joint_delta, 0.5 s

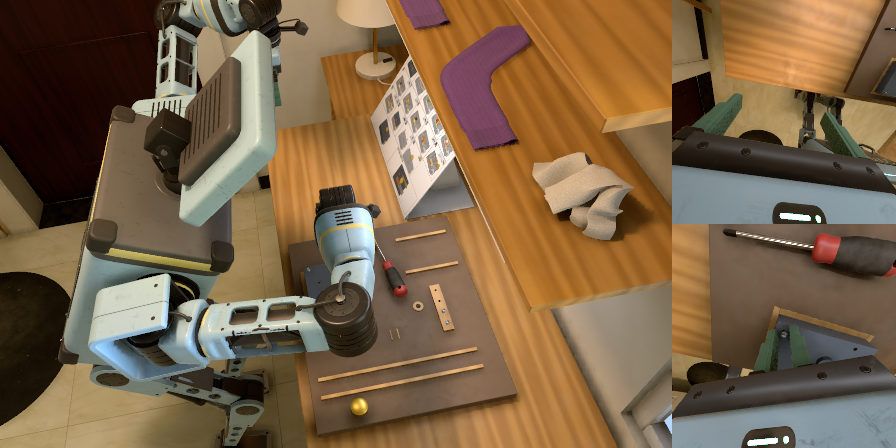R joints 129 15 -101 108 -84 80 -121, 420 -4 75, 0 0 -100, 54 -84 0, 17. L joints 28 111 40 122 129 -107 46, 317 364 324, 0 0 -100, 0 -100 0, 110. Torso joints 360. Base. Camera 383 -764 1152, 2 63 -78, 99 -13 -7

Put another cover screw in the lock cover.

R531548499449537516668500 L500499500500500499500500
